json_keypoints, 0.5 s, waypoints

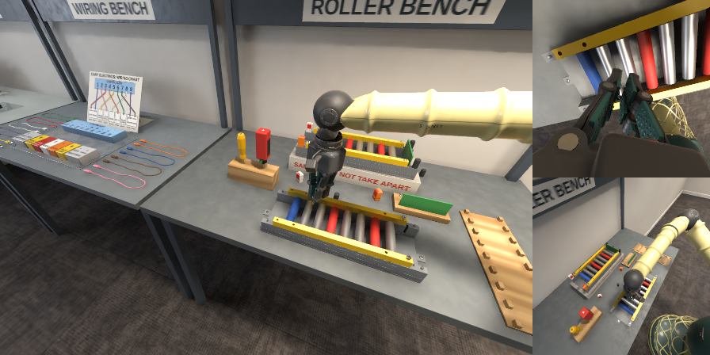R 619 -7 139, -1 -1 -100, -67 -75 1, 10. Base. Camera 134 21 542, 77 20 -61, 25 -97 0
{"arm": {"points": [619.7, -5.7, 259.5, 628.5, 4.2, 139.3, 608.7, -18.0, 139.7]}, "base": [0.0, 0.0, 0.000]}

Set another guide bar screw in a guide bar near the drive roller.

{"arm": {"points": [570.3, 83.1, 243.3, 577.7, 93.4, 123.1, 561.2, 70.7, 123.4]}}
